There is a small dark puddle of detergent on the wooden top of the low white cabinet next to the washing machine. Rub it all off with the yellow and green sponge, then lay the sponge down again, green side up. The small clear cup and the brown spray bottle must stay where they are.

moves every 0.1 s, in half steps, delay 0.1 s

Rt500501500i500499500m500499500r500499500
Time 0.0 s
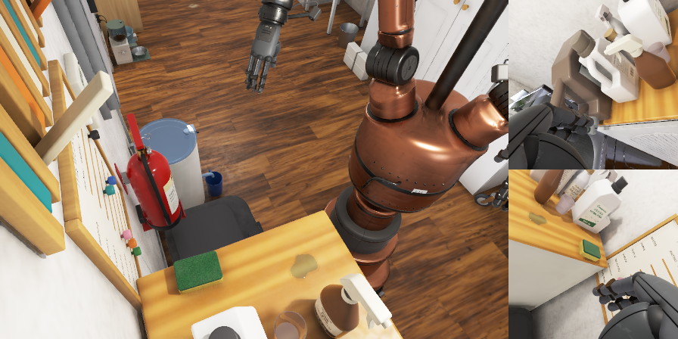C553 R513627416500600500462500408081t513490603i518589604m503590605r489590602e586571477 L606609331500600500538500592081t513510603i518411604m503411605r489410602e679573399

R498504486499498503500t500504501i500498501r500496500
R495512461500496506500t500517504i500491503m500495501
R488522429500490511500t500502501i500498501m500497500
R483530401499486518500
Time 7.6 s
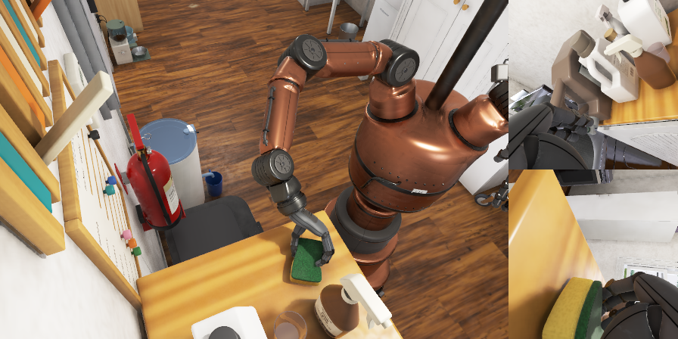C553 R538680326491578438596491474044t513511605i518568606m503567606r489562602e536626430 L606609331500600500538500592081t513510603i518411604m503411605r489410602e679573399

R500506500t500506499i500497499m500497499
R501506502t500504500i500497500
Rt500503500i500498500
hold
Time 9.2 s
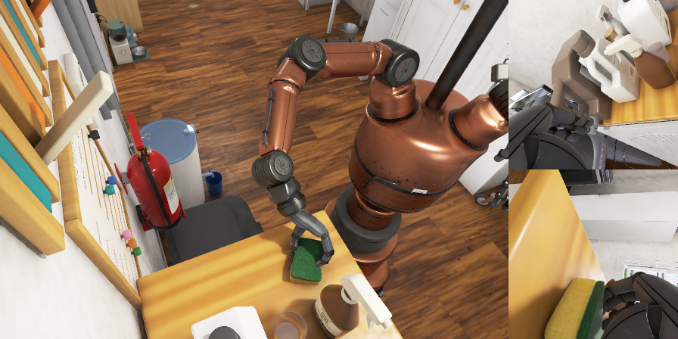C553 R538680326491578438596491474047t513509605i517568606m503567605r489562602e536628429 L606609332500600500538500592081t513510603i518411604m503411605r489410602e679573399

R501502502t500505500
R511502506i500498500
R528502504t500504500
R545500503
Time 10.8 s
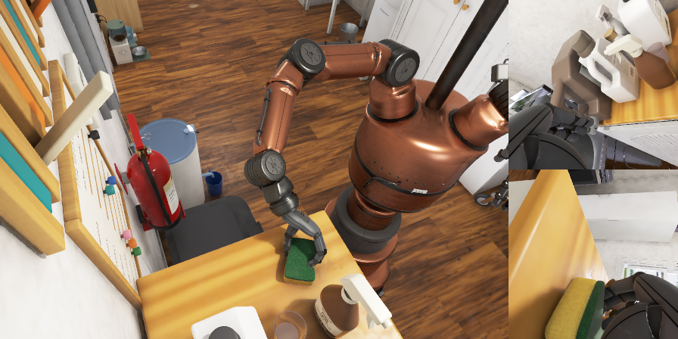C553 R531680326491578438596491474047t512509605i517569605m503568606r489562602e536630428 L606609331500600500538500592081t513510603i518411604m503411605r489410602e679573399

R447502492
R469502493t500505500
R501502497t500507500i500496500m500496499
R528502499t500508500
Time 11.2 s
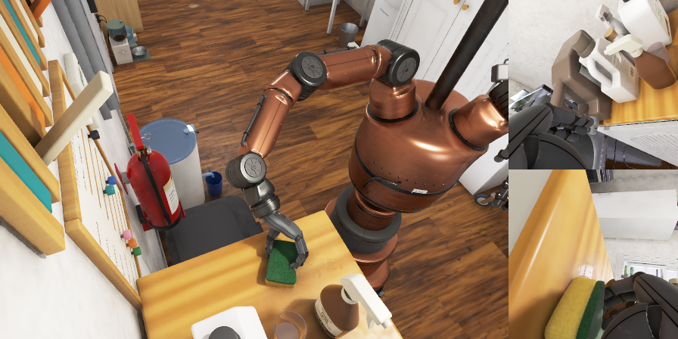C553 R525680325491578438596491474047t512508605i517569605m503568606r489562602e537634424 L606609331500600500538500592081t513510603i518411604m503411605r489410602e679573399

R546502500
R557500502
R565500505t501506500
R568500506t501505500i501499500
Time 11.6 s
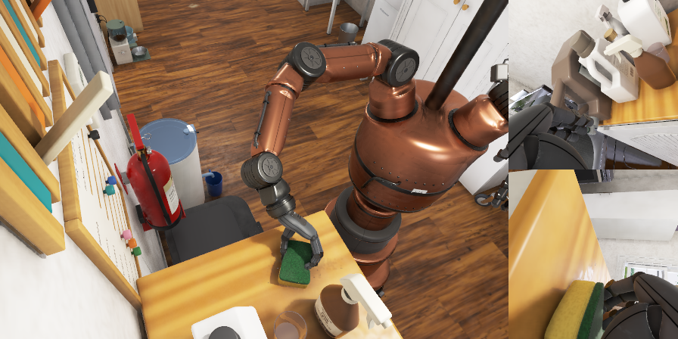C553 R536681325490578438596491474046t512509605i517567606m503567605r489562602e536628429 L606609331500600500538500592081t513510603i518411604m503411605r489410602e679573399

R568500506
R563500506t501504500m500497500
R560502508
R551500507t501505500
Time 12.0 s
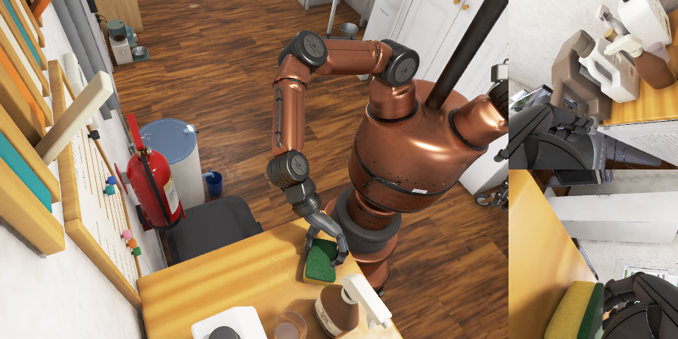C553 R551681327490578438596491474048t512507605i518567606m503567606r489562602e536623431 L606609331500600500538500592081t513510603i518411604m503411605r489410602e679573399

R542500506t501507500i500498500
R521500504m500497499
R493500503
R466500501
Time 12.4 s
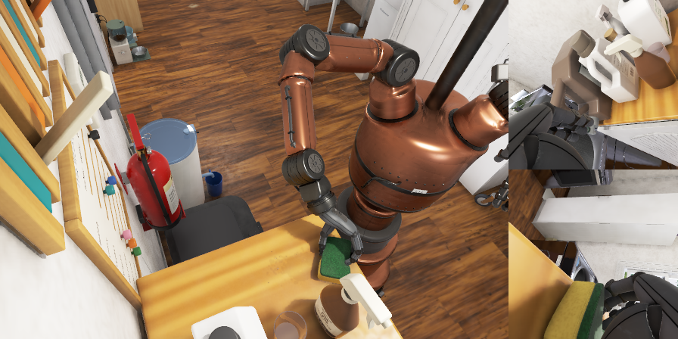C553 R554680328490578438596491474047t512508605i518568606m503567606r489562602e537621432 L606609331500600500538500592081t513510603i518411604m503411605r489410602e679573399

R448502500
R436502496t501507500
R429502495
R426502494
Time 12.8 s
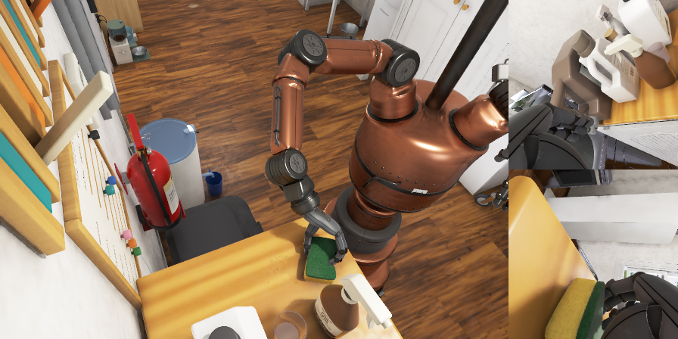C553 R542680327491578438596491474046t512509605i518568606m503568605r489562602e536626431 L606609331500600500538500592081t513510603i518411604m503411605r489410602e679573399

R425502492t500505500
R427502491
R432502492t500504500i500498500
R441502494t500503500
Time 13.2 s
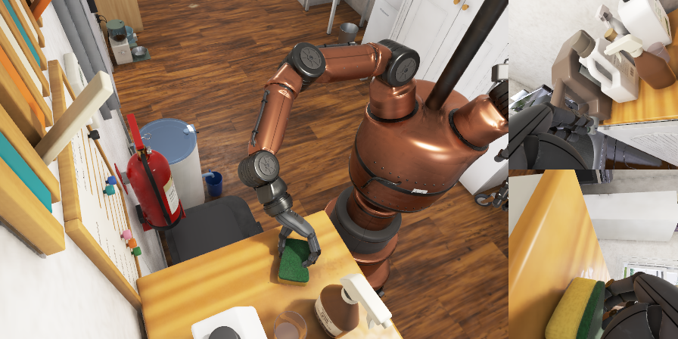C553 R528680326491578438596491475046t512509605i518569606m503568605r489562602e536632426 L606609331500600500538500592081t513510603i518411604m503411605r489410602e679573399

R452502494m500497500
R467502494t500505500i500497500
Rt501508499i500495499m500496499
Rt501510499i500494499m500495499
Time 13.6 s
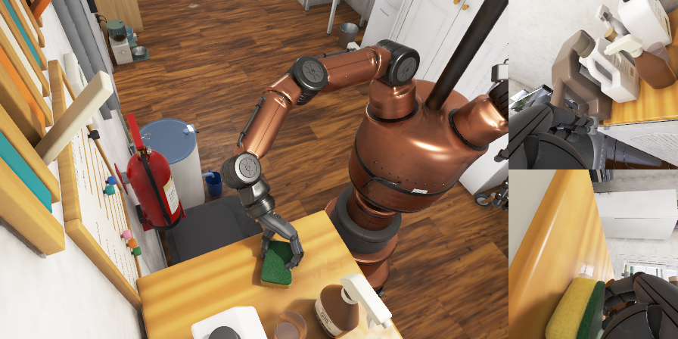C553 R521680325491578438596491474047t512509605i518569606m503568606r489562602e538636422 L606609331500600500538500592081t513510603i518411604m503411605r489410602e679573399

hold
Rt500506500i500496500
Rt500504500i500497500m500497500
Rt500503500i500498500
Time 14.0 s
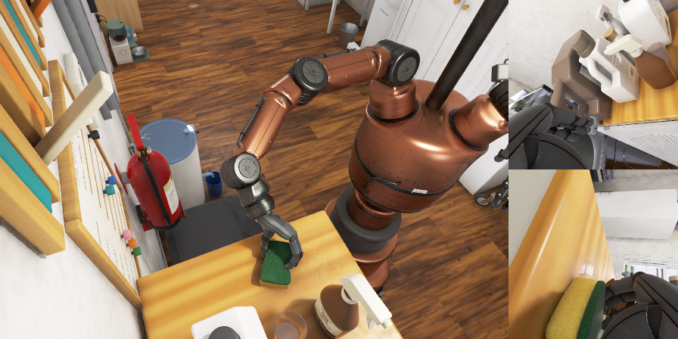C553 R521680325491578438596491474044t512511605i518568605m503567605r489562602e538636422 L606609331500600500538500592081t513510603i518411604m503411605r489410602e679573399

R494492500t500503500
R491472499t500503500i500498500
R481456495500510500500t500503500
R461448490500530500500i500498500
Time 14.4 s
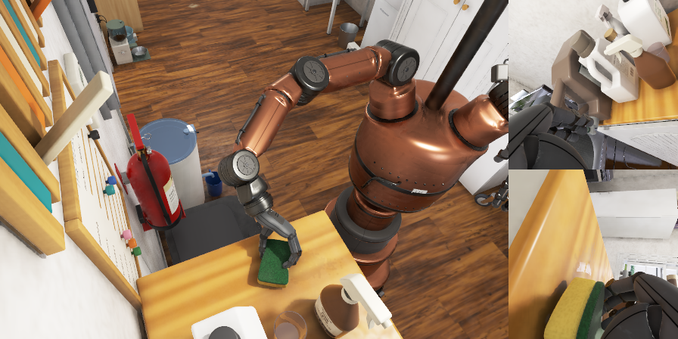C553 R519676324489578439595491472047t513508605i518568605m503568606r489562602e539634421 L606609331500600500538500592081t513510603i518411604m503411605r489410602e679573399

R444456484500548500500i500498500
R438476482500560500500
R438492480500566500500t500506500i500497500
R438498480500568500500t500507500
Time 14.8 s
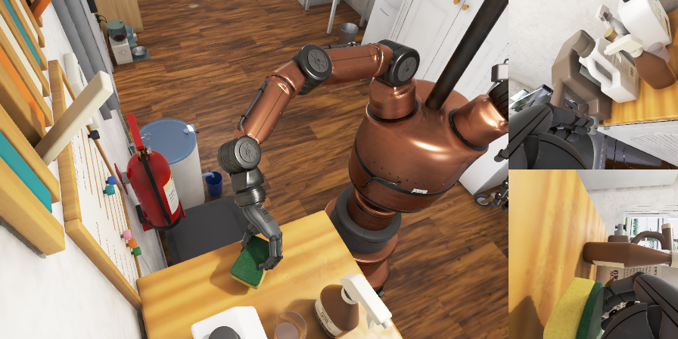C553 R504670320462578451572491431047t513508605i518569605m503567606r489561602e539627424 L606609331500600500538500592081t513510603i518411604m503411605r489410602e679573399

R440500480501570502500
R438502480501570502500
R440512480500564500500
R445530482500554500500t500505500
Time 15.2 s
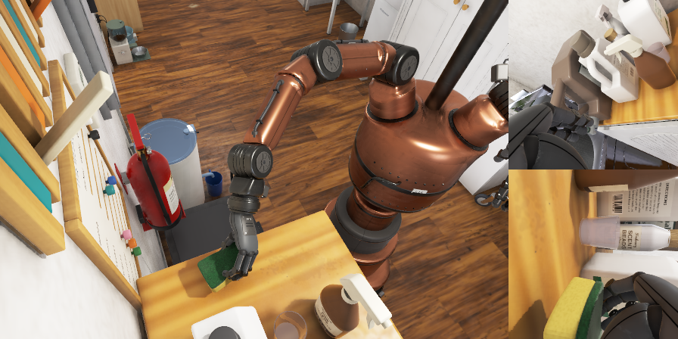C553 R490672317444579474532491405046t513509605i518569605m503568606r489561602e545622417 L606609331500600500538500592081t513510603i518411604m503411605r489410602e679573399

R460540486499538503500
R480540493499520503500t500504500i500498500
R493530499
R501514502t500506500i500497500
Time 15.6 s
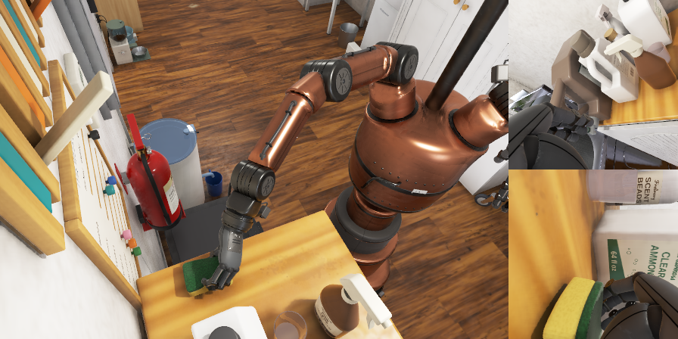C553 R486679316440578481519491402047t513508605i518569605m503568606r489561602e548626410 L606609331500600500538500592081t513510603i518411604m503411605r489410602e679573399

Rt500507499
Rt500508499i500496499m500496499
hold
Rt500506500i500496500
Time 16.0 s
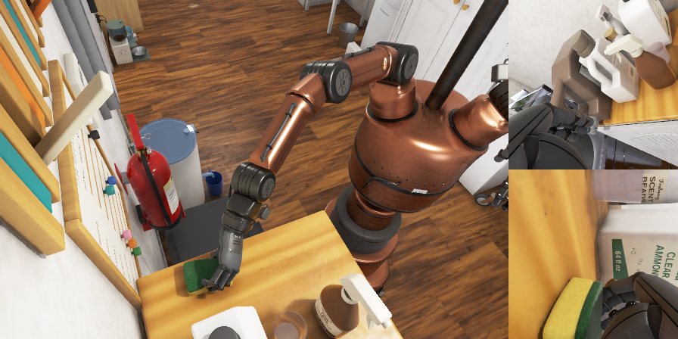C553 R486679316440578481519491402045t513510604i518568605m503567606r489561602e548626410 L606609331500600500538500592081t513510603i518411604m503411605r489410602e679573399

R500500500t500505500i500497500
Rt500504500i500498500
Rt500504500m500497500
hold
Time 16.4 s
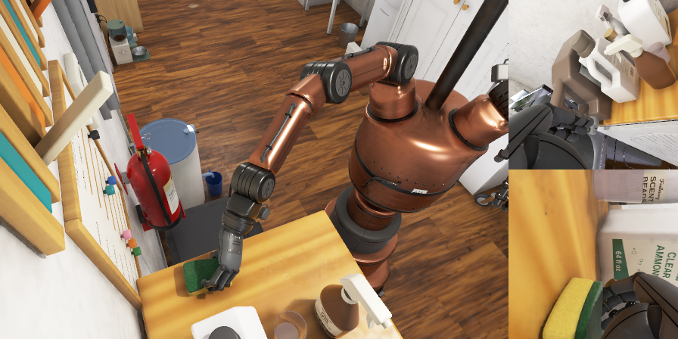C553 R486679316440578481519491402046t513509605i518568605m503567606r489561602e548626410 L606609331500600500538500592081t513510603i518411604m503411605r489410602e679573399

Rt500504500i500498500
Rt500504500
hold
hold
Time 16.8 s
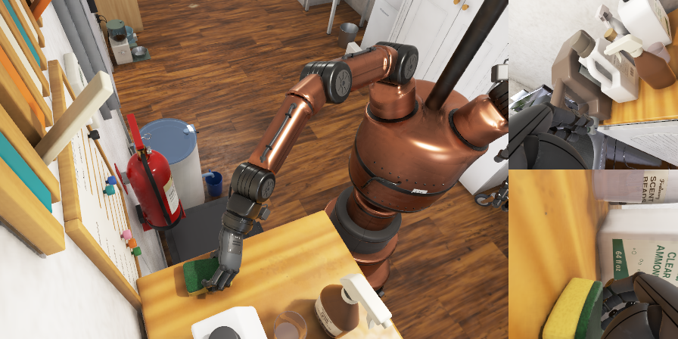C553 R486679316440578481519491402047t513508605i518569605m503567606r489561602e548626410 L606609331500600500538500592081t513510603i518411604m503411605r489410602e679573399

R507482501t500504500
R519468503t500505500
R546466507
R574478510t500506500i500497500
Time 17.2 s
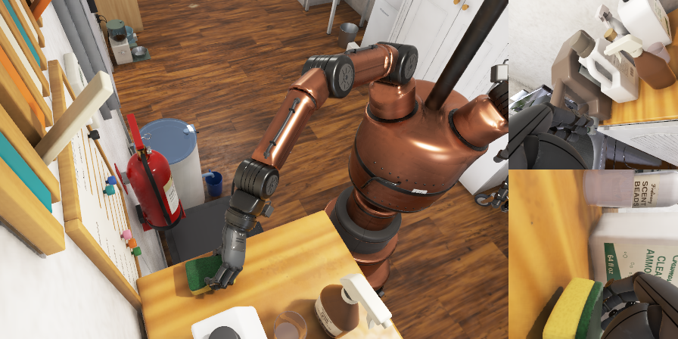C553 R492674317440578481519491402048t513508605i518569605m503567606r489561602e550619412 L606609331500600500538500592081t513510603i518411604m503411605r489410602e679573399

R594490513
R599498513
R599502513502500499500
R599502515
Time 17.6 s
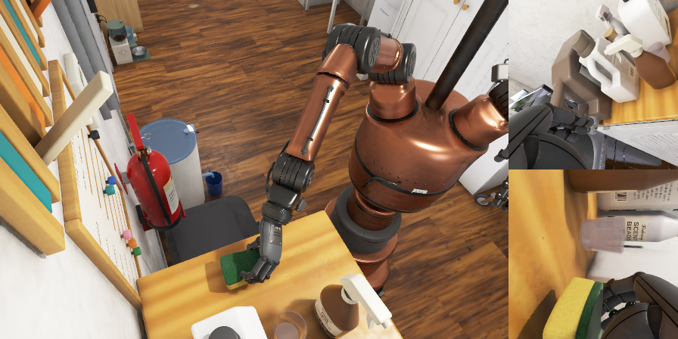C553 R511674319440578481519491402047t513508605i518569605m503567606r489561602e562602412 L606609331500600500538500592081t513510603i518411604m503411605r489410602e679573399

R598502516
R595502515
R585504512
R571510509e553480491
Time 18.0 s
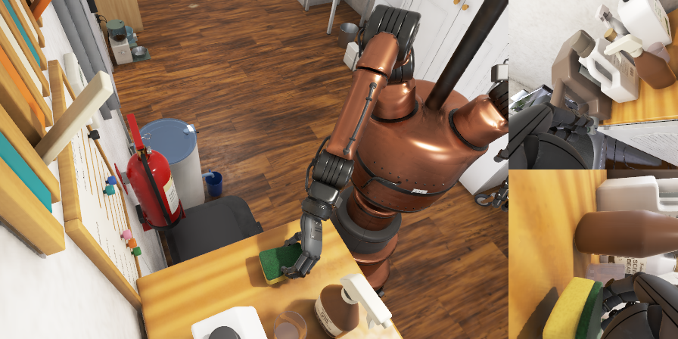C553 R533674322440578481519491402047t513508605i518569605m503567606r489561602e578593409 L606609331500600500538500592081t513510603i518411604m503411605r489410602e679573398

R545520505e530494490
R523526503e514506488
R507524501t500505500e504510490
R500518500e499508492
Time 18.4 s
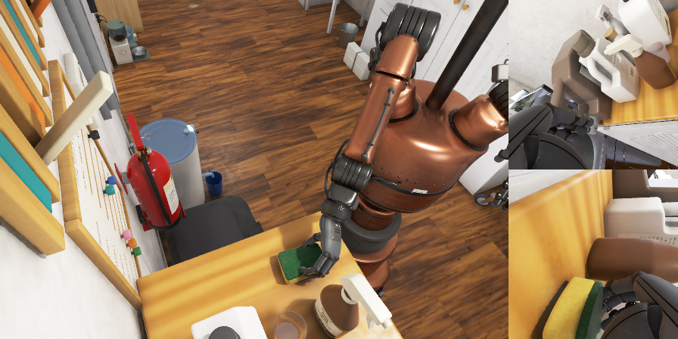C553 R537679322440578481519491402047t513508605i518569605m503567606r489561602e582593407 L606609331500600500538500592081t513510603i518411604m503411605r489410602e679573399

R488510498500502500500e494510492
R477508497500506500500e490512491
R464508496500508500500t500506500
R455506495500508500500
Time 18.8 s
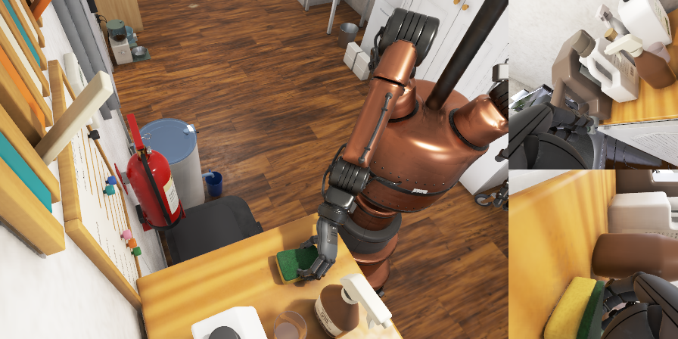C553 R533680321440578483516491402047t513508605i518569605m503567606r489561602e581595406 L606609331500600500538500592081t513510603i518411604m503411605r489410602e679573399

R450504495502508499500
R446504494502510499500
R442504492500512500500
R440504492500512500500t500505500
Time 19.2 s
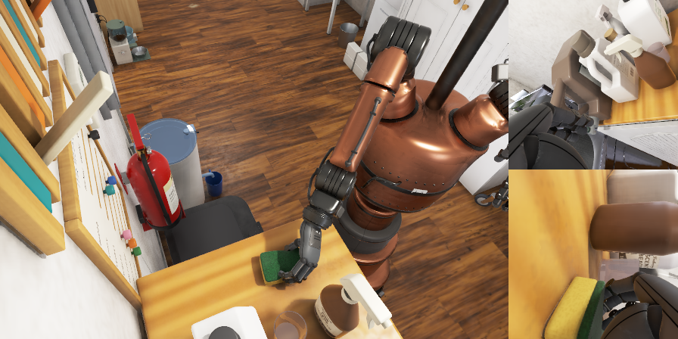C553 R523680320439578487509491401047t513508605i518569605m503567606r489561602e578599403 L606609332500600500538500592081t513510603i518411604m503411605r489410602e679573399

R436504492
R432504494500504500500
R432504494
R435504495
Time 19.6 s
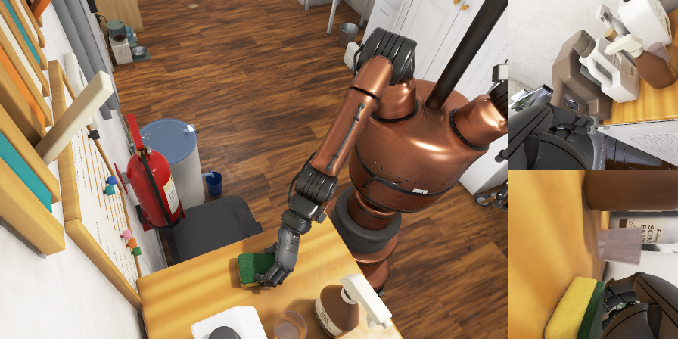C553 R511680318438578489506491401047t513508605i518569605m503567606r489561602e571605403 L606609331500600500538500592081t513510603i518411604m503411605r489410602e679573398

R437504494
R439504493
R439504495
R442504496
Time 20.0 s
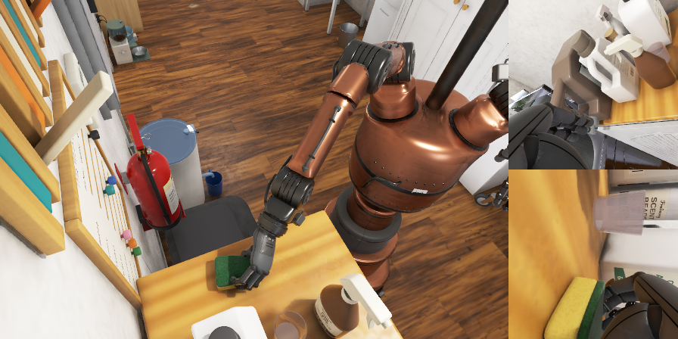C553 R499680317438578489506491401047t513508605i518569605m503567606r489561602e562612404 L606609331500600500538500592081t513510603i518411604m503411605r489410602e679573399

R446504496
R453504496
R460504497
R465502499
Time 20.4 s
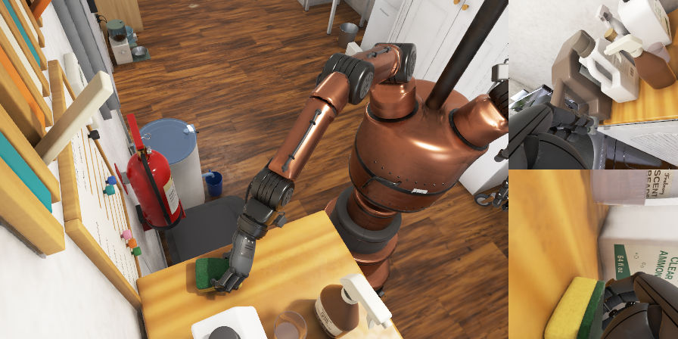C553 R489680316438578489506491401047t513508605i518569605m503567606r489561602e557621404 L606609331500600500538500592081t513510603i518411604m503411605r489410602e679573399

R477498501
R489494500
hold
hold
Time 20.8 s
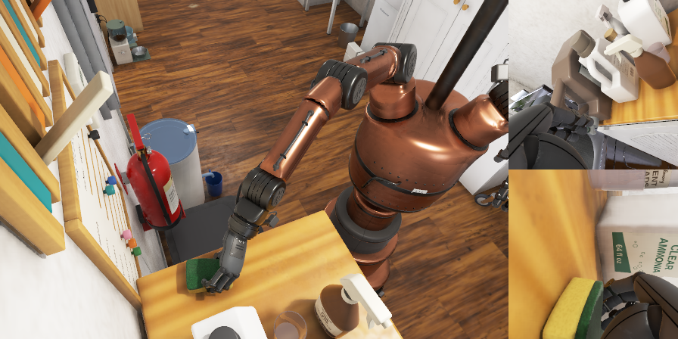C553 R486679315438578490506491401047t513508605i518568605m503567606r489561602e555623404 L606609331500600500538500592081t513510603i518411604m503411605r489410602e679573399

Rt500506500
hold
hold
Rt500501501i500502501m501502500r500505501
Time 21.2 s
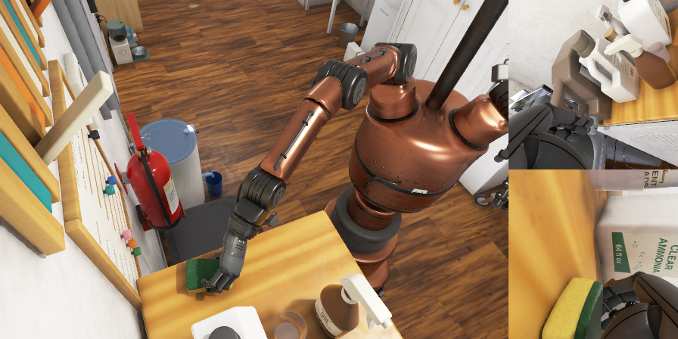C553 R486679315438578490505491401047t513508605i518569605m503567606r489561602e555623404 L606609331500600500538500592081t513510603i518411604m503411605r489410602e679573399

Rt500492501i500510501m501511500r500514501
Rt500487500i500514500m500516499r501519501
Rt500489499i500513499m500514499r501518500
Rt500491498m500509499r500512499
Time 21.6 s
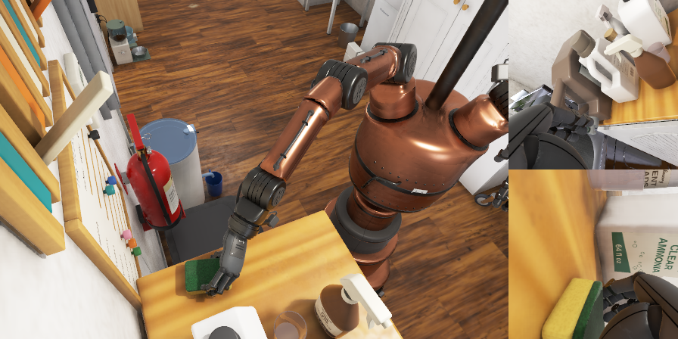C553 R486679316438578490505491401073t512496605i518582606m503582605r490579603e555623404 L606609331500600500538500592081t513510603i518411604m503411605r489410602e679573399

R501496502t500497499i500503499m500503499
R510480504
R520460507t500501500m500499500
R535440511
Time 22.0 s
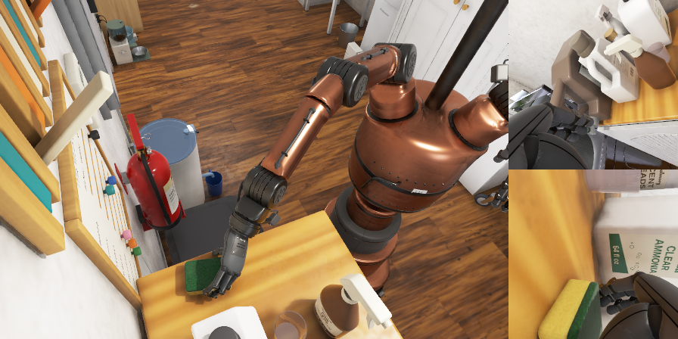C553 R488676316438578490505491401079t512493604i518585605m503585605r489585602e557618405 L606609331500600500538500592081t513510603i518411604m503411605r489410602e679573399

R546426518
R554418521
R558418524
R558424526
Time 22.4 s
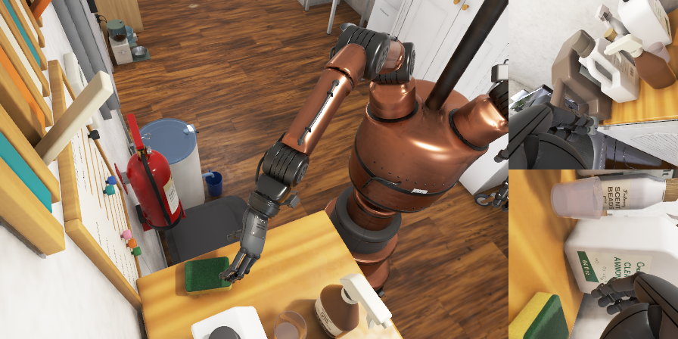C553 R501657321438578489506491401078t512494604i518585605m503584605r489585602e565601410 L606609331500600500538500592081t513510603i518411604m503411605r489410602e679573398

R556432524
R545446520
R532462515
R516482508
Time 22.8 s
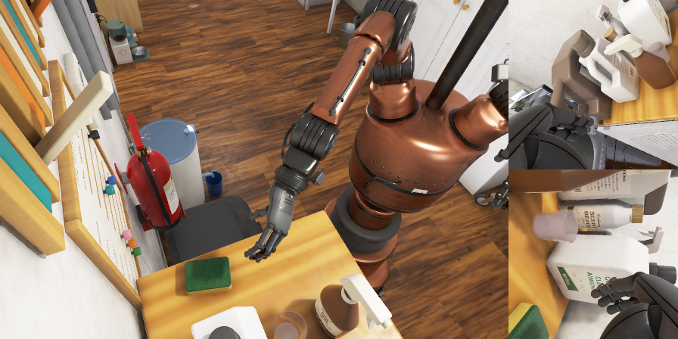C553 R510647325438578489506491401078t512494604i518585605m503584605r489585602e574590416 L606609331500600500538500592081t513510603i518411604m503411605r489410602e679573399

hold
R498500501
hold
hold
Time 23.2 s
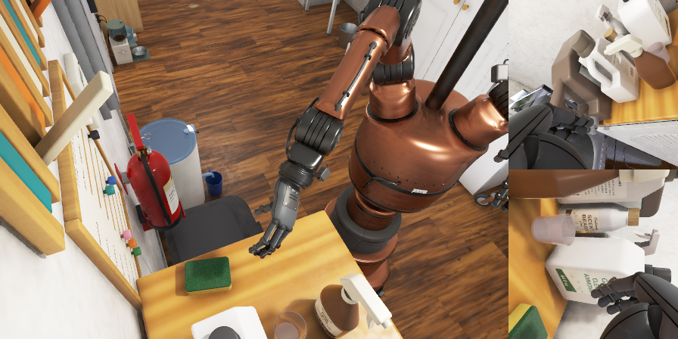C553 R509647325438578490505491401078t512494604i518585605m503584605r489585602e574589416 L606609331500600500538500592081t513510603i518411604m503411605r489410602e679573399

hold
hold
hold
hold
